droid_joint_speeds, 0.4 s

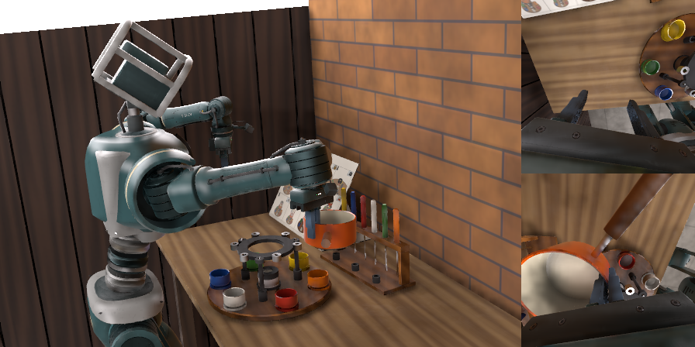R joints 105 38 -106 110 -80 82 -44, 416 -140 214, -3 -2 -100, -92 -39 4, 4. L joints 103 81 -89 125 -80 100 -154, 338 337 275, 0 0 -100, -33 -94 0, 71. Torso joints 435. Base. Camera -188 -1543 803, 31 91 -27, 94 -34 -8

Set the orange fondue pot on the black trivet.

[0.09, -0.41, 0.08, 0.41, 0.05, -0.12, 0.76, 1.00, 0.00, 0.00, 0.00, 0.00, 0.00, 0.00, 0.00, 0.36, -0.001, 0.000, 0.000, 0.000]
